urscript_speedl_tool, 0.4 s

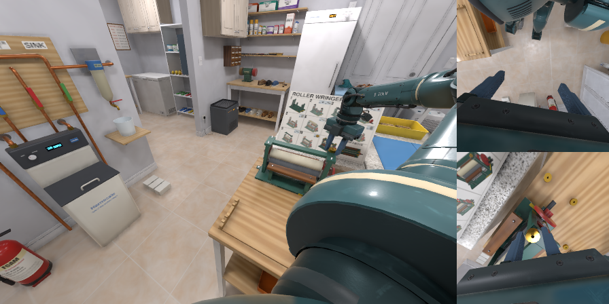R 427 344 520, 0 100 1, 42 1 -91, 35. L -241 95 15, 0 100 0, -78 0 -62, 110. Base. Head -39 34. Camera 542, 0 57 82, 100 0 0

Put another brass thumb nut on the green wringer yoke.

speedl(in_tool([-0.001, 0.000, -0.044, 0.00, 0.00, 0.00]), a=5) # right
rq_move(173) # right
speedl(in_tool([0.000, 0.000, 0.000, 0.00, 0.00, 0.00]), a=5) # left
rq_move(0) # left
set_base([0.000, 0.000, 0.000])
set_head([0.00, 0.00])
